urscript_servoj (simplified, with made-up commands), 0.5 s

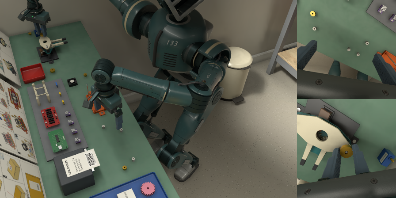R joints -12 112 1 79 -67 84 -36, 383 -584 913, -1 -1 -100, 44 -90 0, 24. L joints 109 28 -89 79 -75 103 -127, 507 134 992, 0 0 -100, 0 -100 0, 110. Torso joints 258. Base. Camera 907 759 1839, -48 -50 -72, -74 67 2
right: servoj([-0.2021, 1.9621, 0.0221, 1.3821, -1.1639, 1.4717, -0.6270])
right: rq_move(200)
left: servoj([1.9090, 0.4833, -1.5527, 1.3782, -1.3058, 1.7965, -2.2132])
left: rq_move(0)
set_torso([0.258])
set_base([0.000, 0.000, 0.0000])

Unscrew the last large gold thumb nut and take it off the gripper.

right: servoj([-0.2218, 1.8887, 0.1267, 1.3813, -1.2426, 1.5352, -1.7243])
right: rq_move(228)
left: servoj([1.9087, 0.4824, -1.5530, 1.3759, -1.3060, 1.7968, -2.2144])
set_base([0.000, 0.000, 0.0003])
